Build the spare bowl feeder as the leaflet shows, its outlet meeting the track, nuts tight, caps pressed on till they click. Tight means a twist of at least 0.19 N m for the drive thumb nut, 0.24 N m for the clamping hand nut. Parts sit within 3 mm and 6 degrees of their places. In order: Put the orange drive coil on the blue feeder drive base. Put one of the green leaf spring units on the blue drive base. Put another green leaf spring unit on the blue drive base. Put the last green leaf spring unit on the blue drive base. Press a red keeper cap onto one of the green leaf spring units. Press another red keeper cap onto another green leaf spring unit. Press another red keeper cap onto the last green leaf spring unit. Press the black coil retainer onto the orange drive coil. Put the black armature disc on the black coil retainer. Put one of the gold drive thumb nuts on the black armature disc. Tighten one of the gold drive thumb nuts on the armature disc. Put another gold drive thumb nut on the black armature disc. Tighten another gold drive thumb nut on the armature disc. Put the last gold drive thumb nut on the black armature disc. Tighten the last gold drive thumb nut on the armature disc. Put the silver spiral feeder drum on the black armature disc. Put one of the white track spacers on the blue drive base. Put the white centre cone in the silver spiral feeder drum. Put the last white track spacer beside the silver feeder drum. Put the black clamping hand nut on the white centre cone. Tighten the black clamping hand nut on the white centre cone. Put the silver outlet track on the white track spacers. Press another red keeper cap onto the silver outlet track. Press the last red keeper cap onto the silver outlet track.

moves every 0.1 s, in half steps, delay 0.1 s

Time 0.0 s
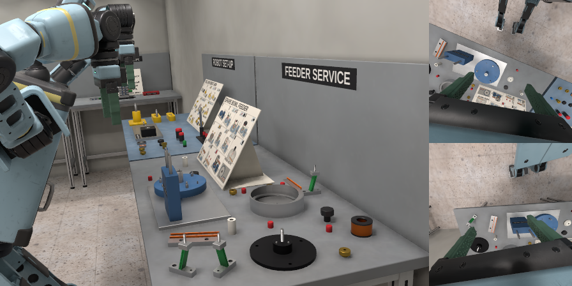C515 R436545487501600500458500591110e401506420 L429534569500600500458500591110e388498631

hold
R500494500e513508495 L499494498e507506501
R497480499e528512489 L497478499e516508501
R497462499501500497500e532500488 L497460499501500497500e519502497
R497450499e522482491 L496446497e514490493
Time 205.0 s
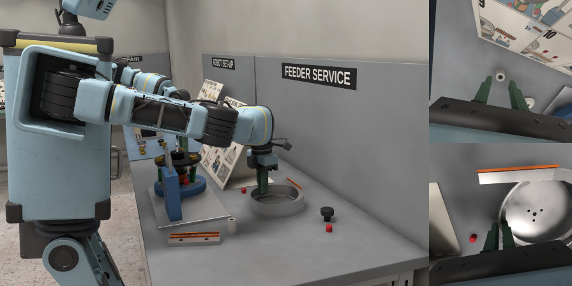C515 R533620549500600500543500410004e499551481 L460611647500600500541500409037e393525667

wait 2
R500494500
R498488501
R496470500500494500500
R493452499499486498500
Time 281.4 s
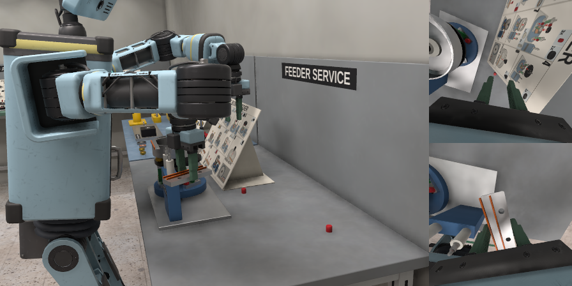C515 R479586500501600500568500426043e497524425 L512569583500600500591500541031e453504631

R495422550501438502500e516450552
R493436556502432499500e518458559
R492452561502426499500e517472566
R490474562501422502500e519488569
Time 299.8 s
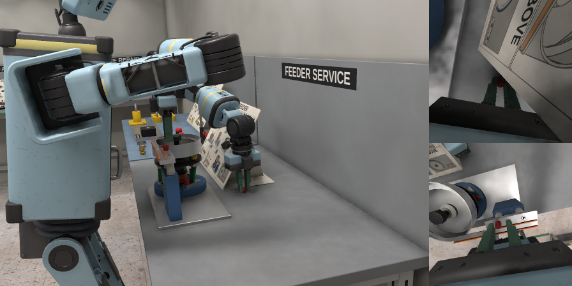C515 R466568527500600500526500403025e505512462 L517625564500600500591500541015e467536610

R583494451 L484460483500514500500
R594502446 L469446471500528500500
R597504444 L456436460500542500500e501450506
R599504443 L445432452500550500500e502446499
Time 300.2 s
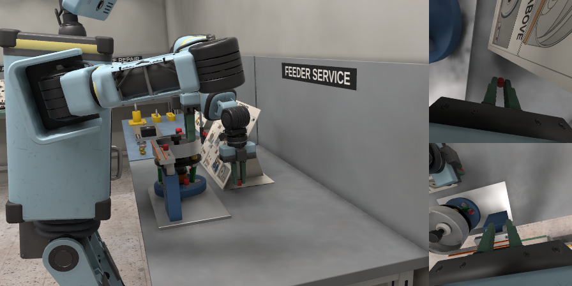C515 R484567517500600501526501403025e503514445 L512615559501600500597499526015e466530612

R597506444 L440432446501556502500
R594506446 L436430443501560502500
R586508450 L435430442501560502500
R570510461497500499500e488502473 L437430441501558502500
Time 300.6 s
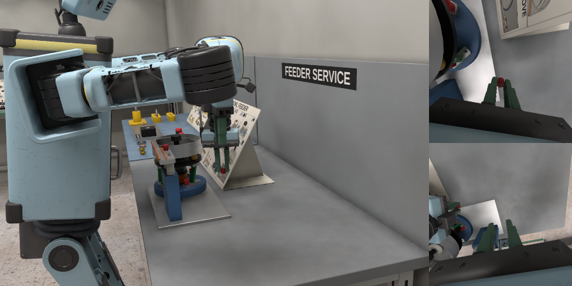C515 R504568506500600501526501403025e499517430 L500600547501600500599499484015e467520612

R549510472 L438430442501558502500
R528508485 L436430443498560501500e501456472
R514506493 L435432442498560501500
R504502498 L435432442501560502500
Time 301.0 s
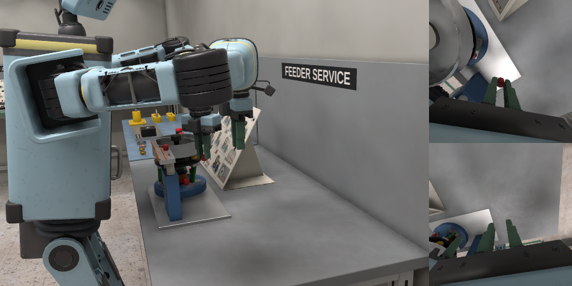C515 R514570501499600500526500404025e497518426 L486585534501600500582499443015e467510607

R500500500 L437434441501560502500
L437440441500560500500
L438450442500558500500e502474452
L448466453501548502500e502480456
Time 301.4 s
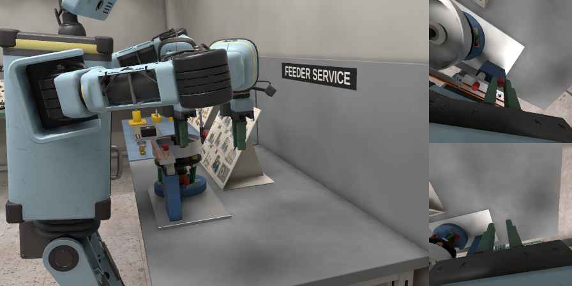C515 R514570500500600500526500403025e497518426 L473571521501600500550499413015e468504598

L461480464499538503500e502492465
L476492476498524501500
L488500490500510500500
L496502497500502500500
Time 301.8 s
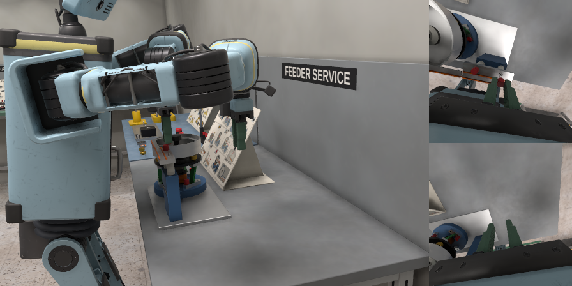C515 R514570500500600500526500403025e497518426 L466567514500600500527500404015e468501591

hold
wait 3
L500502500
L500504500
L500506500
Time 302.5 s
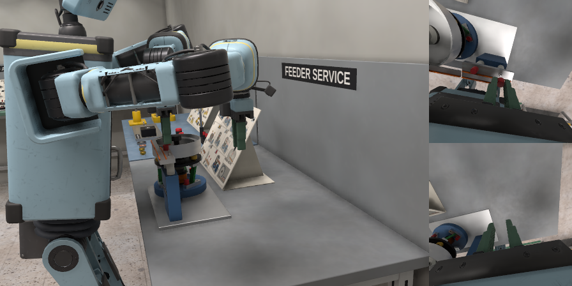C515 R514570500500600500526500403025e497518426 L465568514500600500527500404015e468501590

L500508500
L500510500
L502512499
L502512499
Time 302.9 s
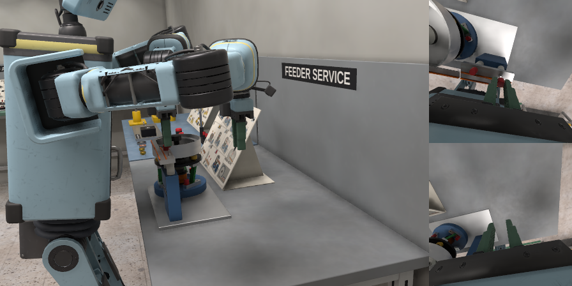C515 R514570500500600500526500403025e497518426 L465570514500600500527500404015e468502590

L500510500
L500510500498500501500
L500510500
L500512500
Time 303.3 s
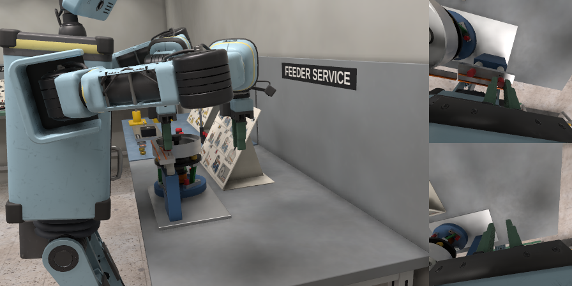C515 R514570500500600500526500403025e497518426 L466572514500600499527499404015e469503590

L500512500
L500512500
L500510500
L500510500
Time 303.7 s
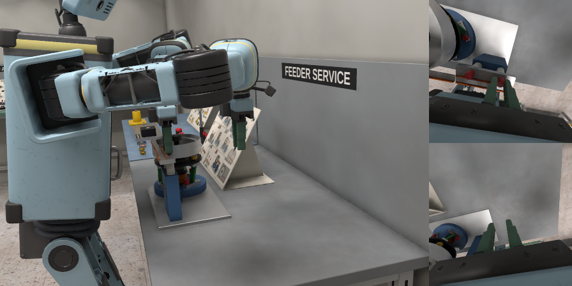C515 R514570500500600500526500403025e497518426 L466575514500600499527499404015e469505590

L500510500
L500510500
L500512500
L499512498
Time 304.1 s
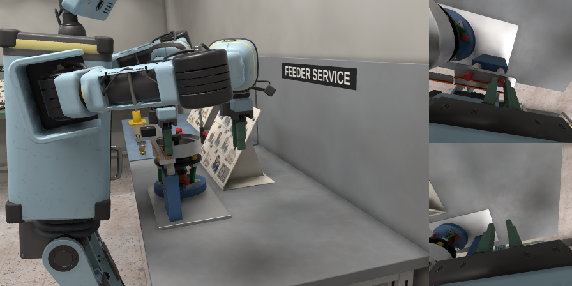C515 R514570500500600500526500403025e497518426 L466576514500600499527499404015e469506590

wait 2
L500508500
L500504500
L500500500
L499498498
hold
L499496498
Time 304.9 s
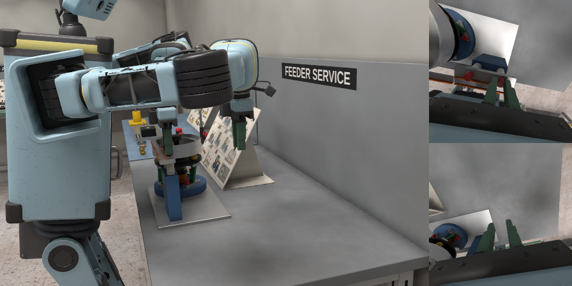C515 R514570500500600500526500403025e497518426 L466576514500600500527500404015e469506590

hold
hold
L500498500500500500510
L503500501
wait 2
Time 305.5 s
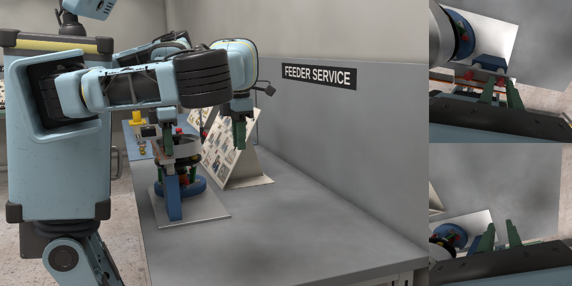C515 R514570500500600500526500403025e497518426 L466575514500600500527500404025e469506590

L500496500
L498490501
L500478504
L503468514
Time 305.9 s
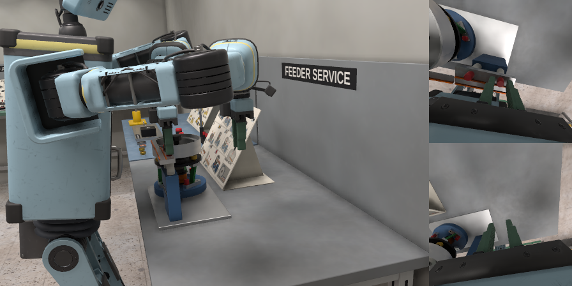C515 R514570500500600500526500403025e497518426 L466575514500600499527500404025e469505590

L507462535e488474538
L510464558
L515472583
L519480603
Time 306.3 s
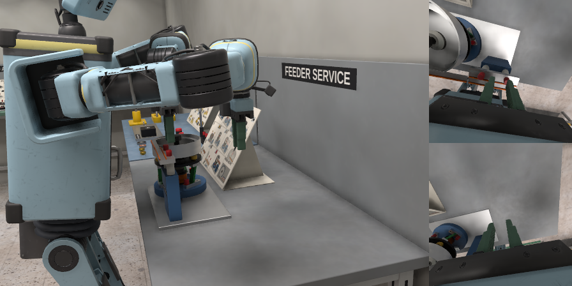C515 R514570500500600500526500403025e497518426 L467567521500600499527499404025e467501598

L521484613e463498610
L522486615e453500608
L522488618e446504603
L521488616e439508598
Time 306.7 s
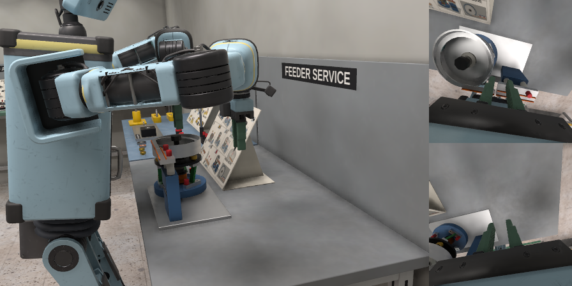C515 R514570500500600500526500403025e497518426 L471563545500600499527499404025e459501621

L522488618e436512593
L523486617e431512584
L522490618e429516576
L522486618e427514568
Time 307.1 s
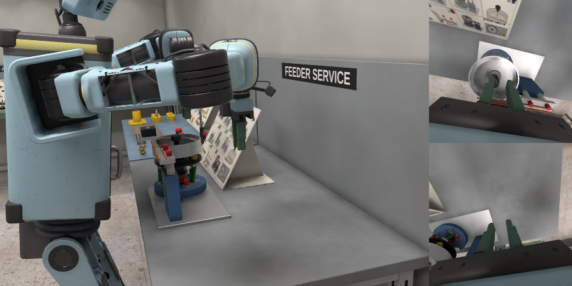C515 R514570500500600500526500403025e497519426 L475561570499600499527499404025e445503641

L522488618e431516557
L523488617e435516548
L523486612e439512539
L519494603e451514531
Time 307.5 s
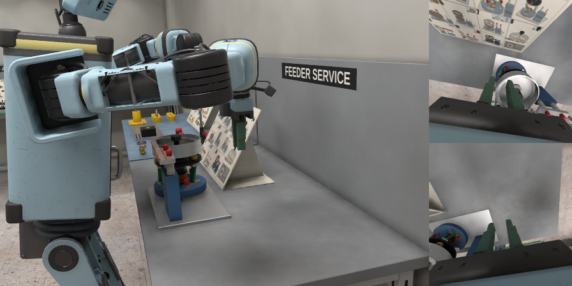C515 R514570500500600500526500403025e497518425 L480558596500600499527499404025e429507654

L515496585502500499500e462514522
L511502560e473508514
L509504534
L504504516
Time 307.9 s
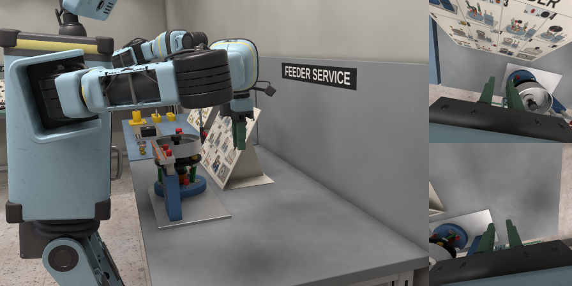C515 R514570501500600500526500403025e497518426 L482557614500600500527500404025e420509659

hold
hold
hold
hold
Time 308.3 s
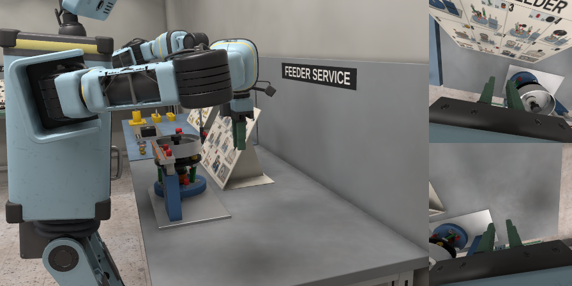C515 R514570500500600500526500403025e497518426 L483558616500600500527500404025e419510659

hold
hold
hold
hold
